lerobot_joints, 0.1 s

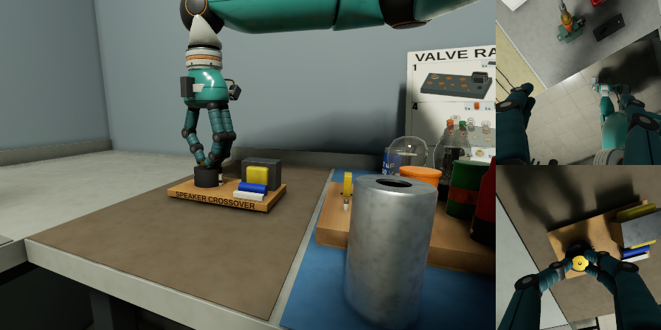R joints 112 70 -75 92 97 -88 -150, 567 -237 66, 1 1 -100, -95 -30 -1, 15, tips 0 -16 144, 12 16 146, -12 16 146. L joints 60 134 -5 112 -43 98 -60, 342 360 293, 0 0 -100, 0 -100 0, 126, tips 0 75 145, 12 -74 147, -12 -74 147. Torso joints 349. Base. Head -34 12. Camera 168 -53 144, 81 -55 -21, -57 -82 0
{"right_j1.pos": 111.8, "right_j2.pos": 70.3, "right_j3.pos": -75.2, "right_j4.pos": 92.5, "right_j5.pos": 96.7, "right_j6.pos": -88.0, "right_j7.pos": -150.0, "right_grip.pos": 12, "right_thumb_x.pos": 0.0, "right_thumb_y.pos": -16.5, "right_thumb_z.pos": 144.4, "right_index_x.pos": 11.5, "right_index_y.pos": 15.7, "right_index_z.pos": 146.5, "right_middle_x.pos": -11.5, "right_middle_y.pos": 16.4, "right_middle_z.pos": 146.3, "left_j1.pos": 59.5, "left_j2.pos": 133.9, "left_j3.pos": -4.8, "left_j4.pos": 112.4, "left_j5.pos": -43.3, "left_j6.pos": 98.5, "left_j7.pos": -60.2, "left_grip.pos": 100, "left_thumb_x.pos": 0.0, "left_thumb_y.pos": 75.1, "left_thumb_z.pos": 145.4, "left_index_x.pos": 11.5, "left_index_y.pos": -74.1, "left_index_z.pos": 146.5, "left_middle_x.pos": -11.5, "left_middle_y.pos": -74.1, "left_middle_z.pos": 146.5, "t1.pos": 349.1, "forward.pos": 0.0, "left.pos": 0.0, "turn_left.pos": 0.0, "pan.pos": -34.4, "tilt.pos": 12.0}

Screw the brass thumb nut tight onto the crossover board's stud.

{"right_j1.pos": 112.4, "right_j2.pos": 70.3, "right_j3.pos": -76.0, "right_j4.pos": 92.3, "right_j5.pos": 96.8, "right_j6.pos": -87.7, "right_j7.pos": -125.0, "right_grip.pos": 0, "right_thumb_x.pos": 0.0, "right_thumb_y.pos": -3.5, "right_thumb_z.pos": 138.4, "right_index_x.pos": 11.5, "right_index_y.pos": 4.7, "right_index_z.pos": 141.5, "right_middle_x.pos": -11.5, "right_middle_y.pos": 4.4, "right_middle_z.pos": 141.3, "left_j1.pos": 59.5, "left_j2.pos": 133.9, "left_j3.pos": -4.8, "left_j4.pos": 112.4, "left_j5.pos": -43.3, "left_j6.pos": 98.4, "left_j7.pos": -60.2, "left_grip.pos": 100, "left_thumb_x.pos": 0.0, "left_thumb_y.pos": 75.1, "left_thumb_z.pos": 145.4, "left_index_x.pos": 11.5, "left_index_y.pos": -74.1, "left_index_z.pos": 146.5, "left_middle_x.pos": -11.5, "left_middle_y.pos": -74.1, "left_middle_z.pos": 146.5, "t1.pos": 349.6, "forward.pos": 0.0, "left.pos": 0.0, "turn_left.pos": 0.0, "pan.pos": -34.4, "tilt.pos": 12.0}
